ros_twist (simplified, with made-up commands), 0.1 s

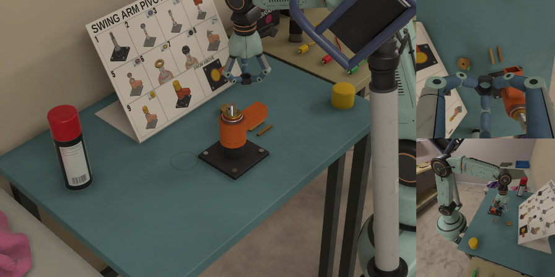R 443 61 155, 0 -1 -100, -72 69 -1, 28, tips 0 -23 132, 19 11 131, -19 11 131. Base. Camera -506 1112 1104, 56 -53 -63, -72 -70 -5

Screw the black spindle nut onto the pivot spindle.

twist: {linear: {x: -0.115, y: 0.208, z: 0.102}, angular: {x: 0.01, y: 0.00, z: 1.05}}
gripper: {position: 0.013}
thumb: {thumb_x: 0.000, thumb_y: 0.000, thumb_z: 0.000}
index: {index_x: 0.000, index_y: 0.000, index_z: 0.000}
middle: {middle_x: 0.000, middle_y: 0.000, middle_z: 0.000}
cmd_vel: {linear: {x: 0.000, y: 0.000}, angular: {z: 0.00}}
